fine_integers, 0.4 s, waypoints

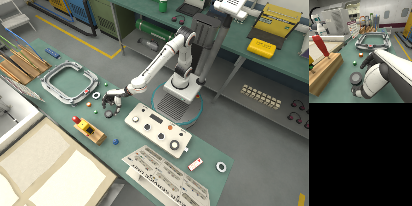R 708 -210 39, 64 1 -77, 2 -100 0, 50, tips 21 18 176, 21 115 178, 9 62 105, -14 57 94, -30 56 84. Base. Camera 902 294 926, -41 -28 -87, -58 81 1
70845,-21005,3946,-29501,-268,-10696,4955,2118,1755,17621,2083,11474,17750,900,6206,10512,-1392,5729,9385,-3047,5557,8426,0,0,0

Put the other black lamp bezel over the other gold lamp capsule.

72362,-20901,2247,-29487,-293,-10760,4961,2078,1763,17616,2077,11489,17751,902,6206,10522,-1394,5727,9388,-3014,5562,8437,1,11,0
